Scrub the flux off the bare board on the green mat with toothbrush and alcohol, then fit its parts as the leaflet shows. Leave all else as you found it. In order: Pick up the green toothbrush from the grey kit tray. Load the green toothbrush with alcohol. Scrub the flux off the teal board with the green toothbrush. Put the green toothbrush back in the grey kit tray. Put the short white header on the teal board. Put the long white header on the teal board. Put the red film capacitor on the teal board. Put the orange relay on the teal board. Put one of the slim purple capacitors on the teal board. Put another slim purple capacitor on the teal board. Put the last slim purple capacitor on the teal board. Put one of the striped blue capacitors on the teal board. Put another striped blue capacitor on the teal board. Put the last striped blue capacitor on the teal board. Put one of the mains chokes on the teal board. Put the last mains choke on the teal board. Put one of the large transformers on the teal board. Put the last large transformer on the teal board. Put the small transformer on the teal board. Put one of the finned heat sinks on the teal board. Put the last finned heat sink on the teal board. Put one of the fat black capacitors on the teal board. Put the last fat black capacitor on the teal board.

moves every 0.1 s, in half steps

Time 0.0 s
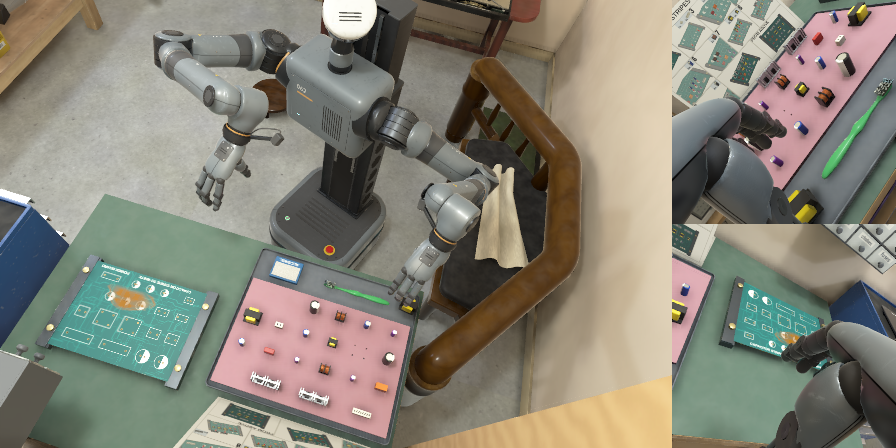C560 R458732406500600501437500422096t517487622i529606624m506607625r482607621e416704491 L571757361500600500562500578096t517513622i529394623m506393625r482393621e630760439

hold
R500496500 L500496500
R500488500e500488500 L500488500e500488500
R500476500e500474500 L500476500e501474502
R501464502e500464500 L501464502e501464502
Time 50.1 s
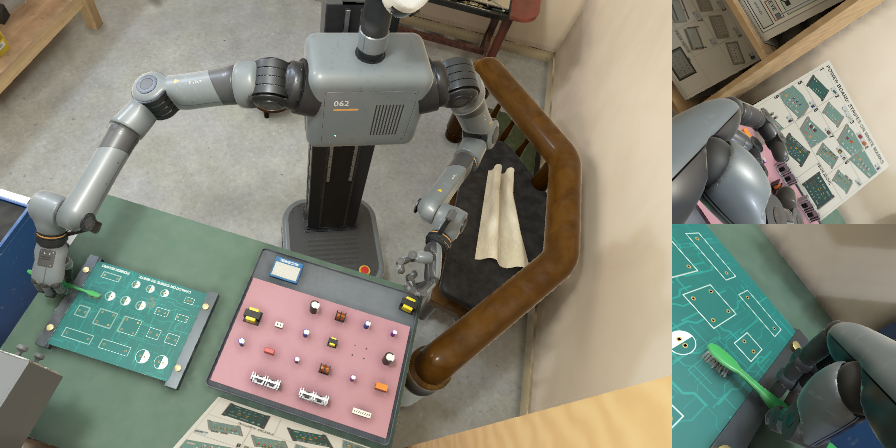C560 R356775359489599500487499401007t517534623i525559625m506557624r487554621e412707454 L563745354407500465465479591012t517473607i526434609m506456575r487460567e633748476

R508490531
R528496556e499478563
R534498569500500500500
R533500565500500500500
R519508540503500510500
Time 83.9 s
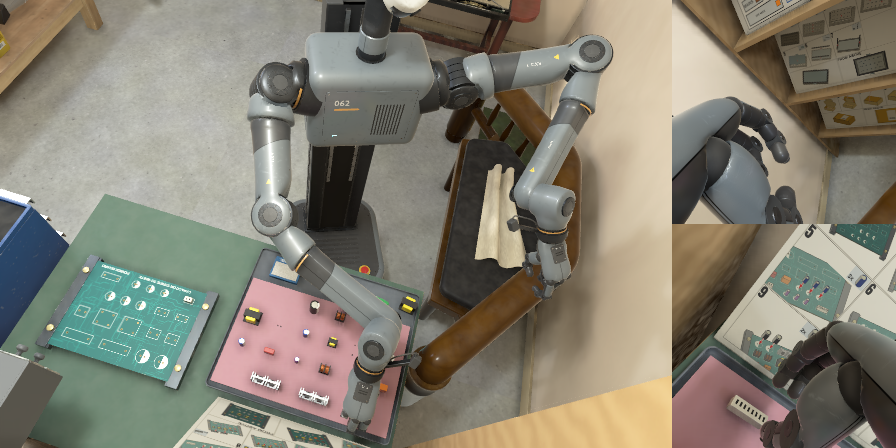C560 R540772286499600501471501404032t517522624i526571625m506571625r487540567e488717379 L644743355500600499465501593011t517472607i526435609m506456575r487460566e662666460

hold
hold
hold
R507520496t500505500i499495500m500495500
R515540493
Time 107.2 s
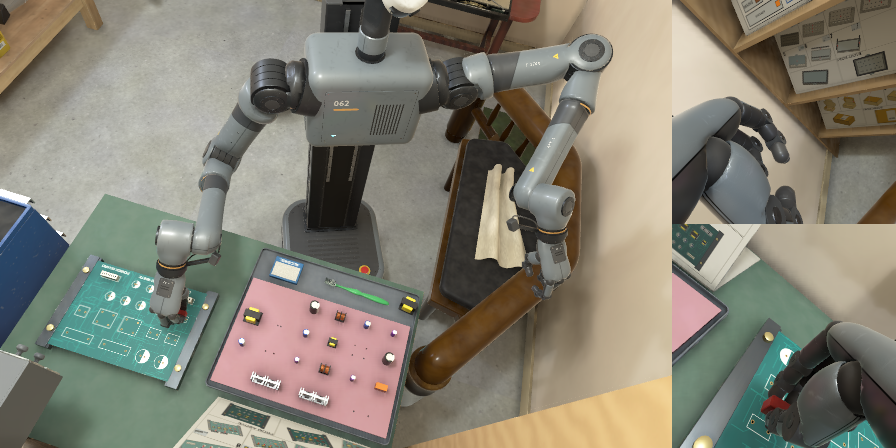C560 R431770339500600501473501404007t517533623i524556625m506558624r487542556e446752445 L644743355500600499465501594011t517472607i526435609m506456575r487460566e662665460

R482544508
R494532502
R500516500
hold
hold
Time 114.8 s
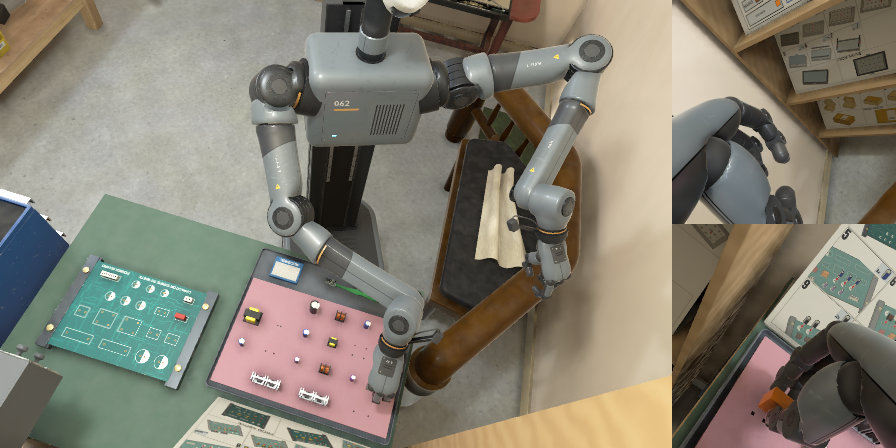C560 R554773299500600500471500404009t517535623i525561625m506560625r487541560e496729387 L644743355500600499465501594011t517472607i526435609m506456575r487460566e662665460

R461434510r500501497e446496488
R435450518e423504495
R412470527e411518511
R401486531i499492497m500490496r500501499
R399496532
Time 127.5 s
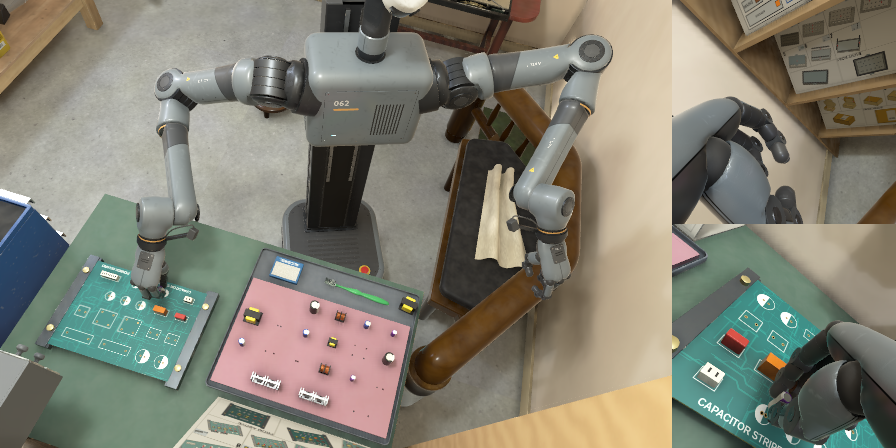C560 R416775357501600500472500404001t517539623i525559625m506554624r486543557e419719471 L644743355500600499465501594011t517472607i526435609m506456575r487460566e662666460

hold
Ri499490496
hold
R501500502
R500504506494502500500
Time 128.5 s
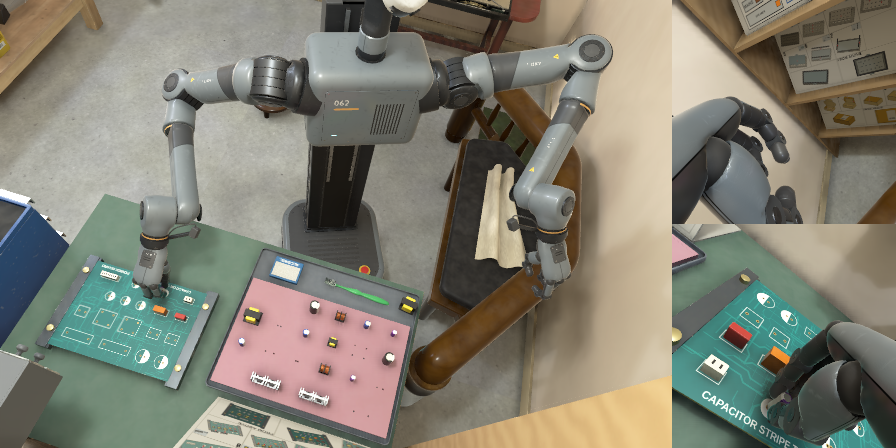C560 R416777358501600493471494404002t517538623i525559625m506555625r486543557e422722474 L644743355500600499465501594011t517472607i526435609m506456575r487460566e662666460

R500504500
R501504502
Rt501510497i499492497
R500504500t501512496i499491496m500496498
Rt502513496i499490496
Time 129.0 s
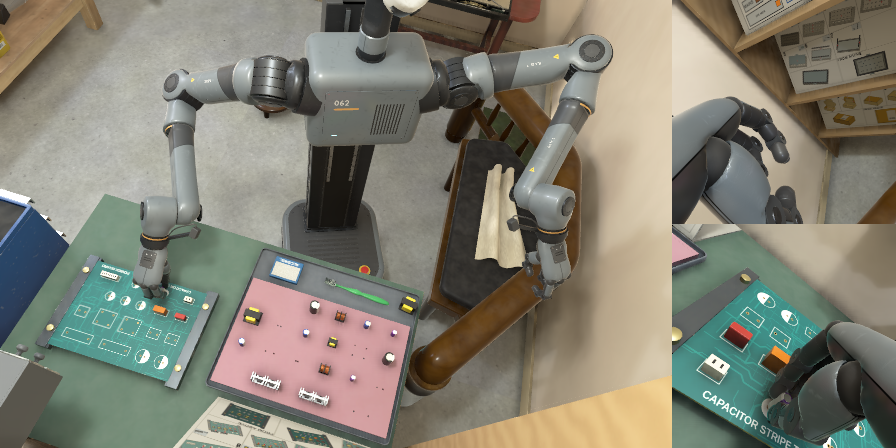C560 R416778358501600493471494404002t516538623i525558624m506554625r486543557e422722474 L644743355500600499465501594011t517472607i526435609m506456575r487460566e662666460

R500504500t502514495m500496498
hold
R498504501
R496504501
R497504499
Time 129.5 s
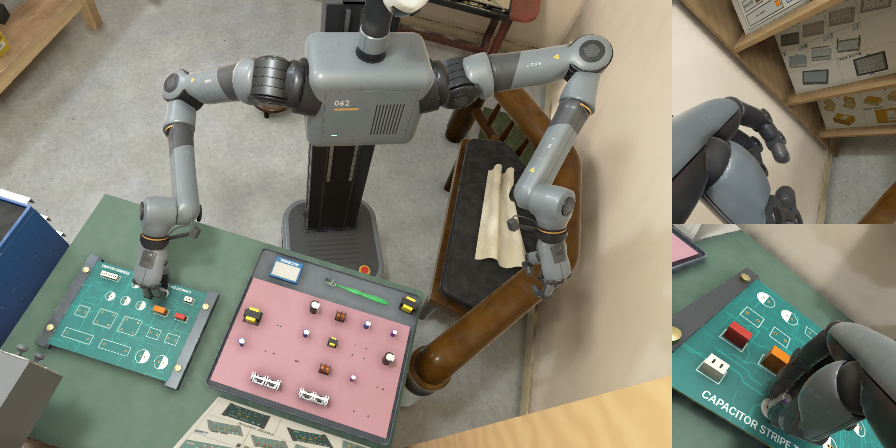C560 R416778358501600493471494404001t517539623i525558624m506554624r486543557e422722474 L644743355500600499465501594011t517472607i526435609m506456575r487460566e662666460

hold
R501504497
Rt502511496i499491497m500497499
R501500497t501509497i499492497m500498499
hold
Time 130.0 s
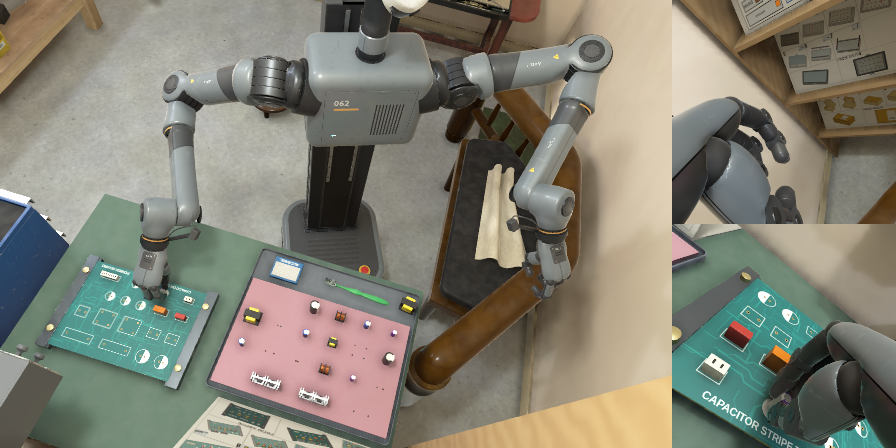C560 R416778357501600494471494404002t517538623i525558624m506555624r486543557e422722474 L644743355500600499465501594011t517472607i526435609m506456575r487460566e662666460

hold
Ri499493497
Rt501507498i500494498m500499499
R499502503t500502500i500498500m500499500
R499504503t500499500i500501500m500501500
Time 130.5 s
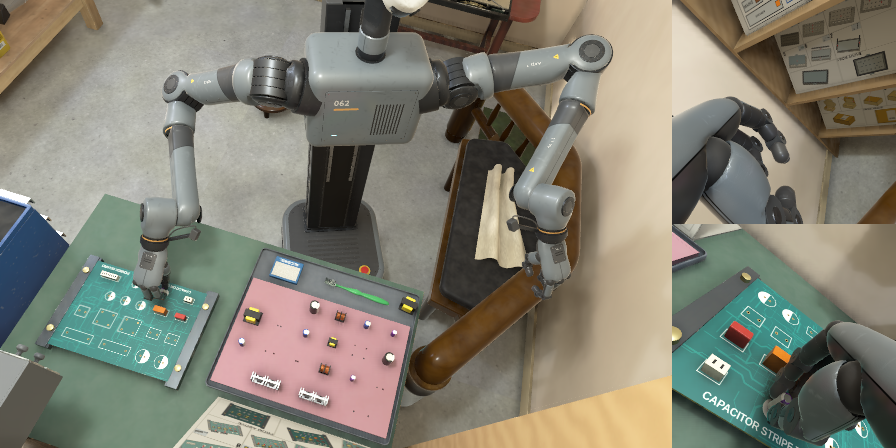C560 R416779358501600494471494404003t516537624i525559625m506555624r486543557e422722474 L644743355500600499465501594011t517472607i526435609m506456575r487460566e662666460

R499504503t500499500i500501500m500501500
Rt500498500i500502500m500502500
Rt500498500i500502500m500503500
R500498500t500494499i500505499m500508500r500499501
R500488500t500489500i501511500m500513500r500499505
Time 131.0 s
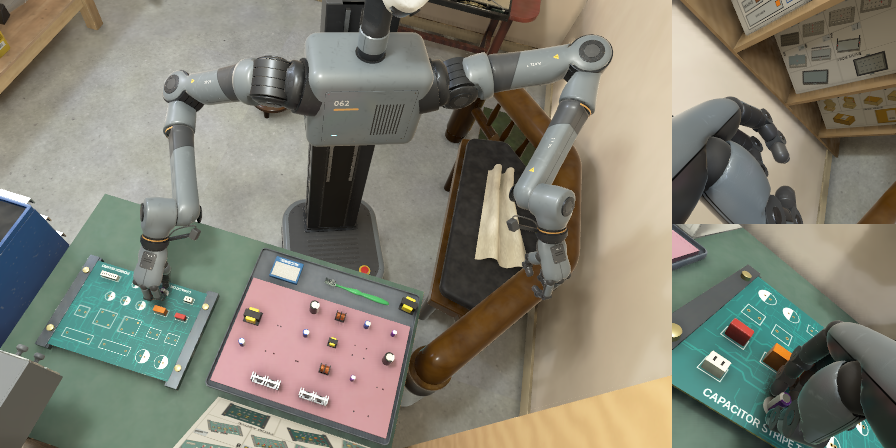C560 R415779358501600494471494404011t516534623i525563624m506559624r486543557e422722474 L644743355500600499465501594011t517472607i526435609m506456575r487460566e662666460

R500476500t500489500m500512500r500499505
R504456499i500505500r500499505
R509436495r500499505e485472498
R532432482r500499504e482476483
R556438466r500499503e482488462
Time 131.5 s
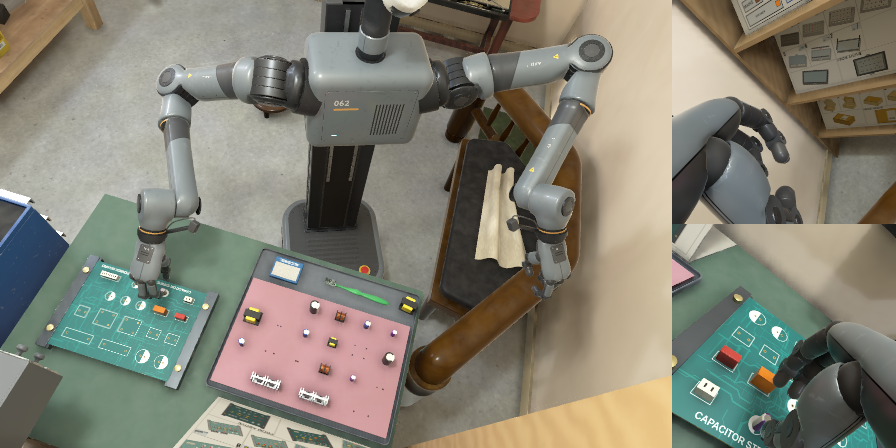C560 R418766356501600493471494404032t516523623i526571624m506571624r487541565e420717473 L644743355500600499465501594011t517472607i526435609m506456575r487460566e662665460

R576458453502500499500
R586482448
R593494450502500499500
R595498456
R597500461
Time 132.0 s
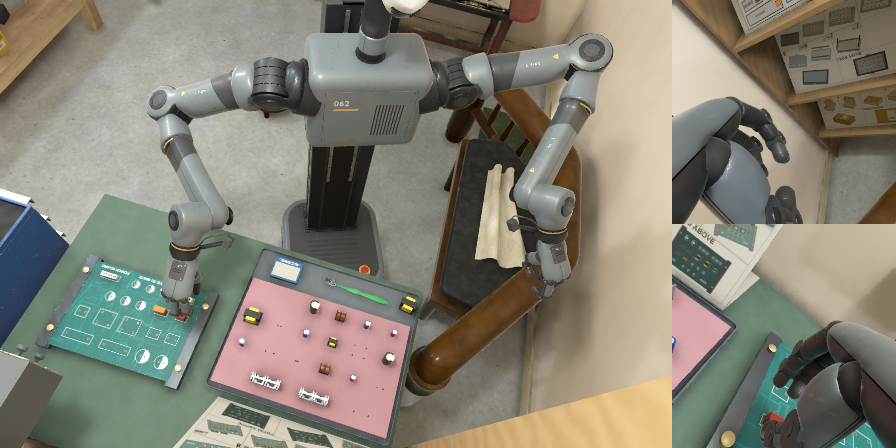C560 R441761343501600495471496404032t516523623i526571624m506571624r487540566e417720455 L644743355500600499465501594011t517472607i526435609m506456575r487460566e662665460

R600500465500500500500
R602498470503500501500
R602498472
R599500469
R600500465
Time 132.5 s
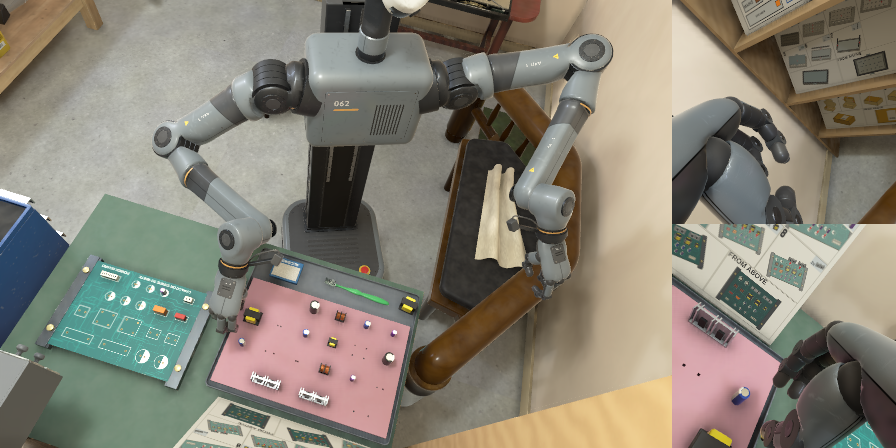C560 R469761334500600496471496404032t516523623i526571624m506571624r487540566e423728433 L644743355500600499465501594011t517472607i526435609m506456575r487460566e662665460

R599500461502500499500
R598500459
R598500459e561516420
R596500459502498499500
R596498459
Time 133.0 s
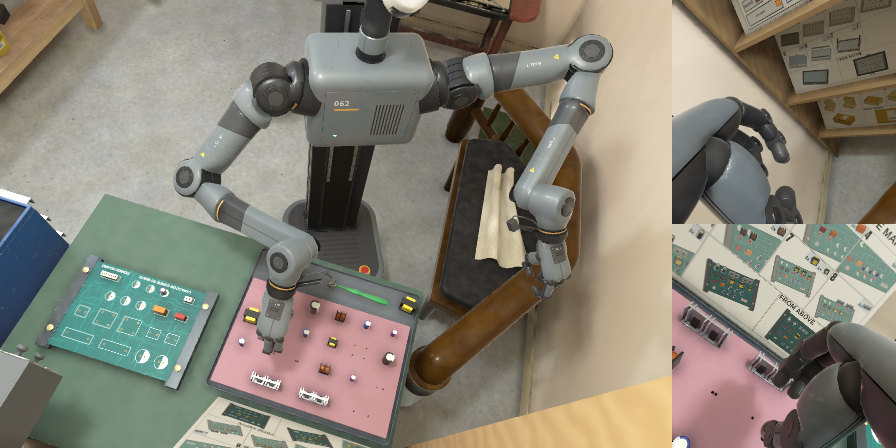C560 R495761323500600498471498404032t516523623i526571624m506571624r487540566e439734410 L644743355500600499465501593011t517472607i526435609m506456575r487460566e662665460

R598500459
R598500459502500499500
R596500459
R596504459
R592512461e578484455
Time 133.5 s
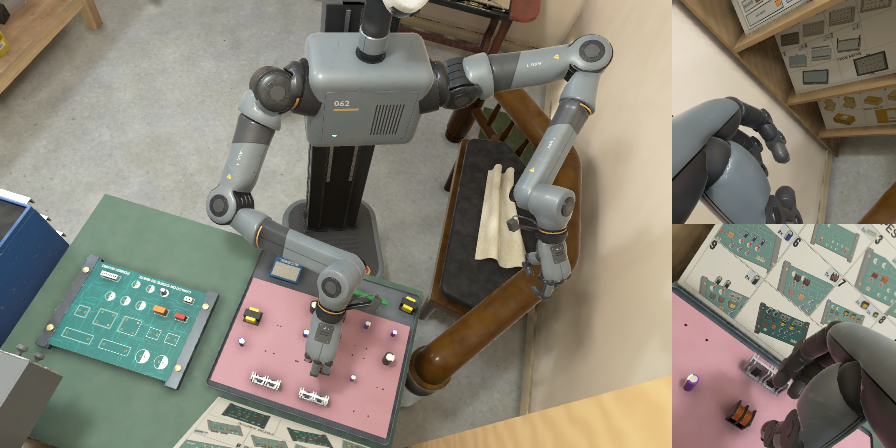C560 R521761312500600500471500404032t516523623i526571624m506571624r487540567e462734394 L644743355500600499465501593011t517472607i526435609m506456575r487460566e662665460

R578526467499500498500
R557538476
R533544485
R513538494500500500500
R502524499
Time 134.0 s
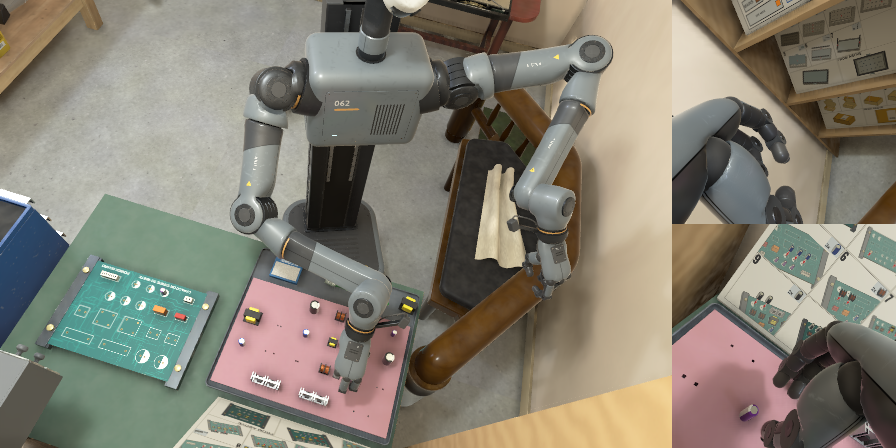C560 R535770306499600500471500404032t516523623i526571624m506571624r487540567e474733389 L644743355500600499465501593011t517472607i526435609m506456575r487460566e662666460

hold
hold
hold
R507522496t501503500i500499500m500498500
R515542493t501505500i500496500m500496500
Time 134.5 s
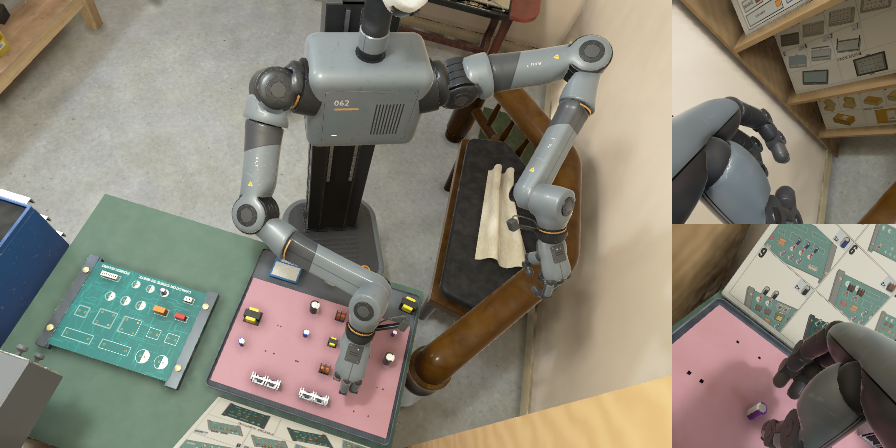C560 R536774305500600500471500404029t517524623i526571624m506570624r487540567e475733389 L644743355500600499465501594011t517472607i526435609m506456575r487460566e662666460

R513544496m500496500
R506532498t500504500i500496500m500496500
R500522500t500503500i500496500m500496500
R498512501t500503500i500496500m500496500
Rt500504500i500496500m500496500
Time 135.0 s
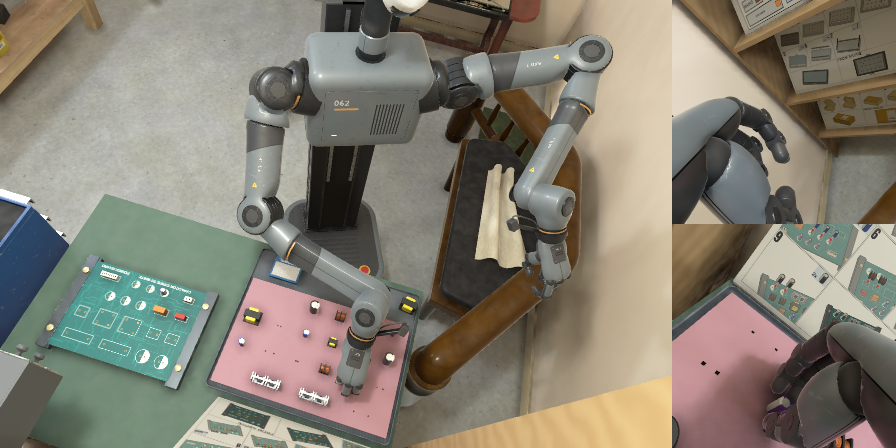C560 R537781305500600500471500404017t517530623i525564624m506563624r487540567e478735390 L644743355500600499465501594011t517472607i526435609m506456575r487460566e662666460

Rt500504500i500496500m500496500
Rt500504500i500496500m500496500
Rt500504500i500496500m500495500
Rt500504500i500496500m500495500
Rt500504500i500496500m500495500
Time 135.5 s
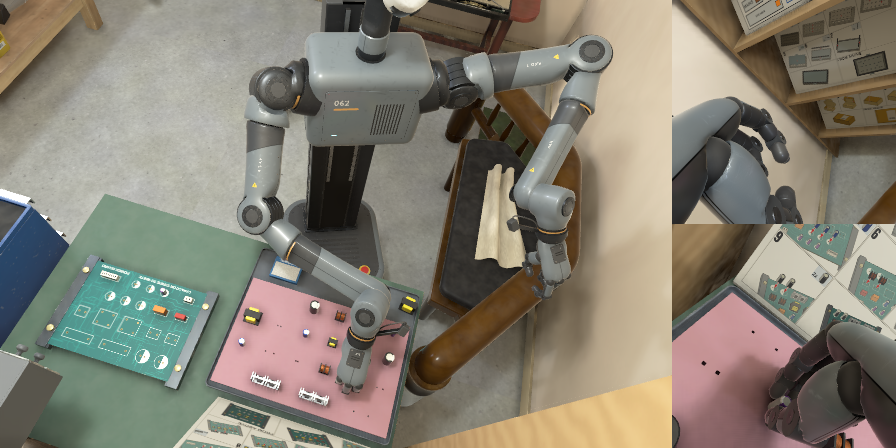C560 R537781305500600500471500404006t517535624i525558625m506557625r487540567e478735390 L644743355500600499465501594011t517472607i526435609m506456575r487460566e662666460

Rt500499500i500496500m500501500
Rt500504499i500499500m500499499
Rt501510497i500497499m500496498r500500498
Rt501513496i500497498m500494498r500500497
R500498500i500496498r500500497
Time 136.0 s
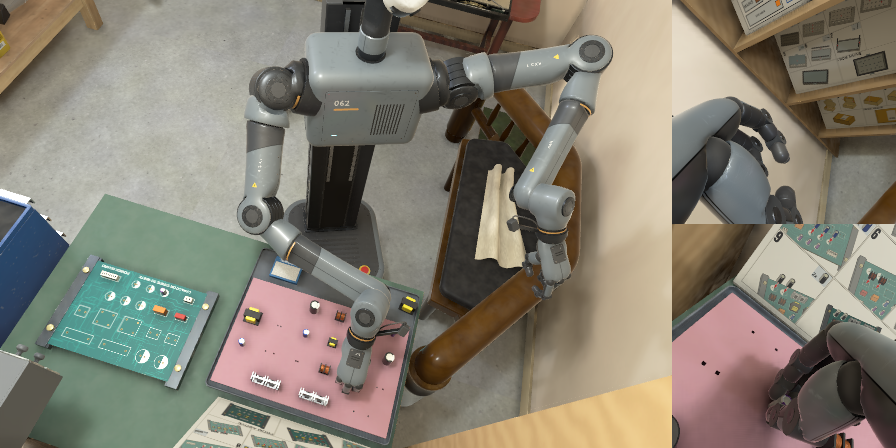C560 R537781305500600500471500404003t517537623i524558624m506557625r487540564e478735390 L644743355500600499465501594011t517472607i526435609m506456575r487460566e662666460

R500492500i500495498m500493497r500500497
R500482500r500500497
R500466500i500494498r500500497
R497452503e486488490
R480438508t501511496r500500497e470488492
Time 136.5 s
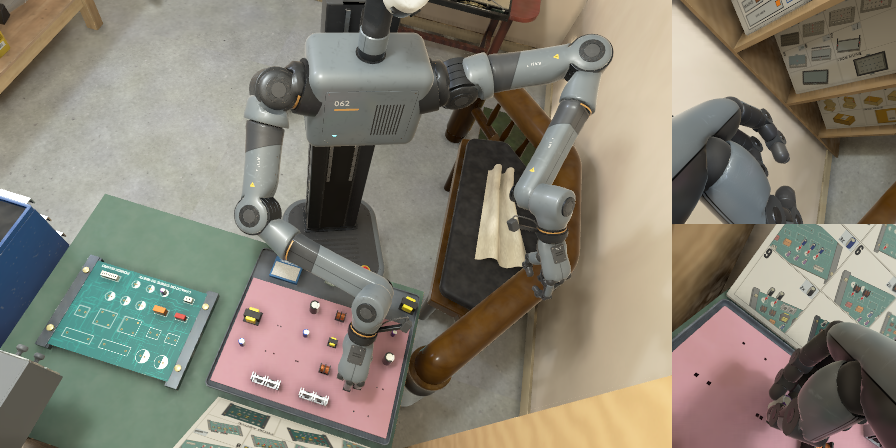C560 R537773305500600500471500404003t517537623i524557624m506556625r487540560e476733389 L644743355500600499465501594011t517472607i526435609m506456575r487460566e662665460

R457436516500500500500e454492502
R431450528t501512496m500493497r500501498
R409472539t501514495i499493497m500492496
R398488542r500501499
R394496542r500501499
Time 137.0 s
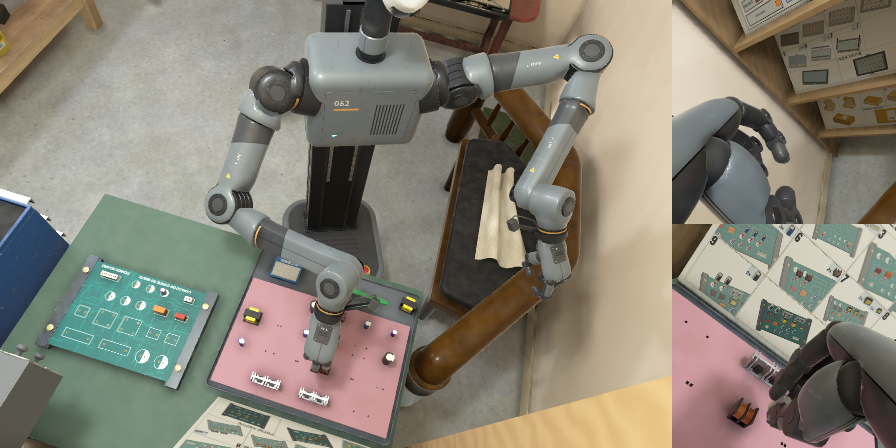C560 R516763314500600499471500404002t517538623i524557624m506556624r487541557e458734396 L644743355500600499465501594011t517472607i526435609m506456575r487460566e662665460

R395500541i499493498r500501499
R396502543e415494562
R396502543
R396500543
R396500543
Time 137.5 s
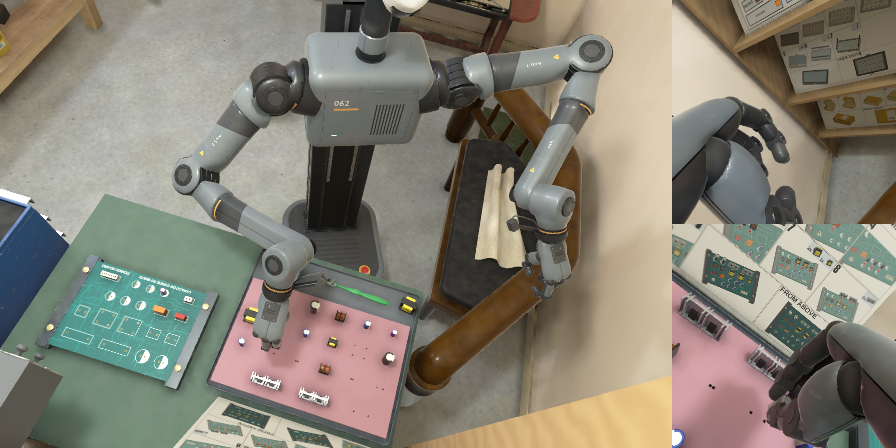C560 R488763326500600500471500404002t517538623i524557624m506556624r487542557e436733414 L644743355500600499465501594011t517472607i526435609m506456575r487460566e662666460

R396500543
R397500540e435464579
R397500540
R397500539
R394500535502498499500
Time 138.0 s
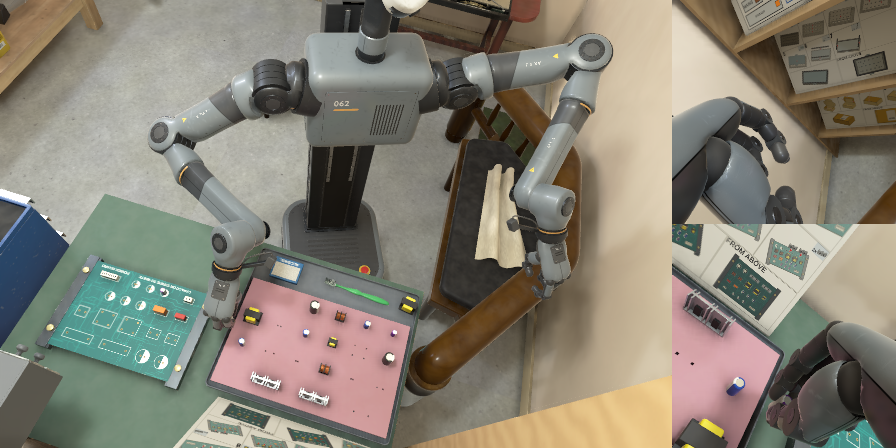C560 R460763337501600500471500404002t517538623i524557624m506556624r487542557e420724436 L644743355500600499465501594011t517472607i526435609m506456575r487460566e662665460

R393500533
R396500535
R395502541
R399502546
R400500550
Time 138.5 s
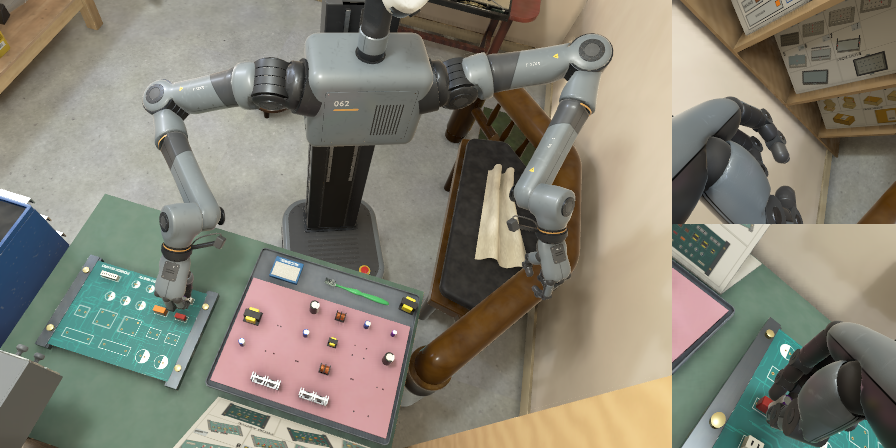C560 R432763348501600500472501404002t517538623i524557624m506556624r487542557e415716457 L644743355500600499465501594011t517472607i526435609m506456575r487460566e662665460

R400502550
R401510546
R404522541e505486544
R425540530
R450552520
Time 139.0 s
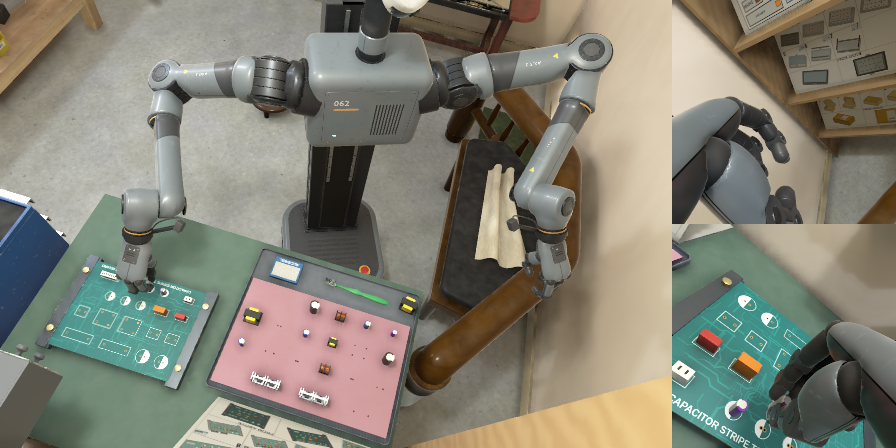C560 R408769359501600500472501404002t517538623i524557624m506556624r487542557e417712471 L644743355500600499465501594011t517472607i526435609m506456575r487460566e662665460

R474548510
R491534505501500502500
R501518502
R502506499
hold
R500500500
